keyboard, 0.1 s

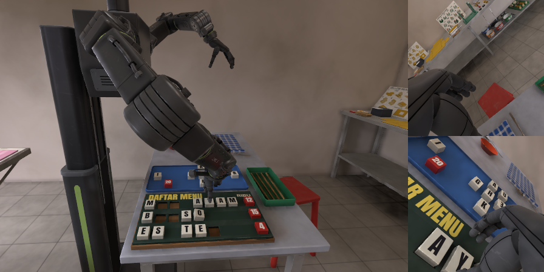R 30 429 638, 0 100 0, -10 0 99, 45, tips 13 9 105, 21 67 106, 6 67 106, -9 35 48, -19 34 44. L 78 12 1012, 0 100 0, -99 0 -11, 81, tips 13 10 103, 18 -89 104, 3 -90 105, -11 -90 102, -24 -88 86. Base. Camera 482, 1 32 95, 100 -3 0

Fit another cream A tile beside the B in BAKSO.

R> a2 r2 w21 z7 ring 0 0 2 little 0 0 1
